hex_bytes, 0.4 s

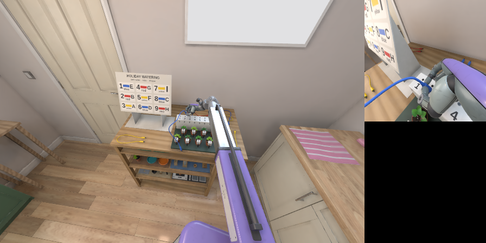R 27 613 745, -67 68 -31, -28 15 95, 0, tips 18 37 104, 19 58 104, 7 32 70, -8 29 63, -17 31 56. Base. Head 18 43. Camera 1686, 0 68 74, 100 0 0

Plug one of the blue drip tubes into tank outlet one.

7AC8AE849800800800FFA7E877D8667E08708668007FF7F17FE7FB7F07FE7FF7F4800800800800800
